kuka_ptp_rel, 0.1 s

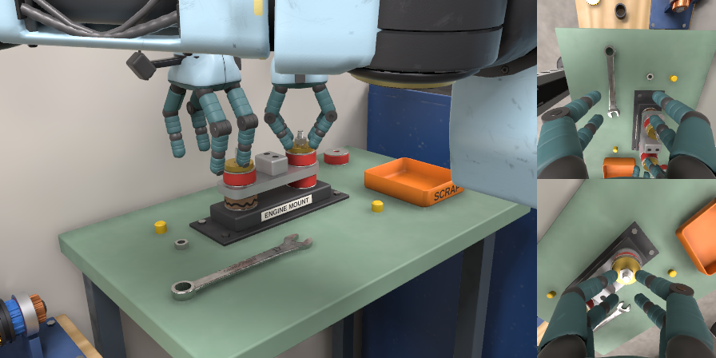R joints 104 21 -108 91 -77 77 17, 479 -50 113, 0 0 -100, -66 -75 0, 21, tips 19 -19 130, 19 19 130, -19 19 131, -19 -19 131. L joints 94 47 -89 115 -86 92 68, 423 149 148, 1 0 -100, 100 1 1, 66, tips 19 41 131, 19 -41 131, -19 -41 131, -19 41 131. Torso joints 701. Base. Camera -119 495 346, 73 -59 -35, -64 -77 -4

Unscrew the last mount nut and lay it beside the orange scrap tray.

R: PTP_REL {A1 0.84, A2 -0.92, A3 -1.31, A4 -1.10, A5 1.12, A6 -0.95, A7 11.34}
R: GRIP(21.0)
L: GRIP(65.8)
